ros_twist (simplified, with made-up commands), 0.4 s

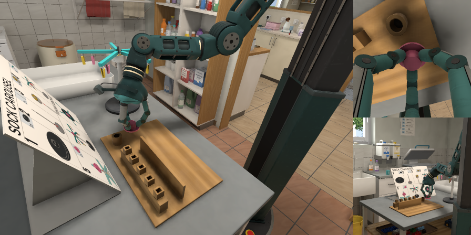R 523 195 71, 4 1 -100, -26 -97 -2, 24, tips 0 -20 152, 17 10 152, -18 10 152. Base. Camera 378 701 449, -1 -83 -56, -99 -5 9

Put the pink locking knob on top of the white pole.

twist: {linear: {x: 0.037, y: -0.068, z: 0.218}, angular: {x: 0.08, y: -0.36, z: 0.07}}
gripper: {position: 0.009}
thumb: {thumb_x: 0.000, thumb_y: 0.000, thumb_z: 0.000}
index: {index_x: 0.000, index_y: 0.000, index_z: 0.000}
middle: {middle_x: 0.000, middle_y: 0.000, middle_z: 0.000}
cmd_vel: {linear: {x: 0.000, y: 0.000}, angular: {z: 0.000}}
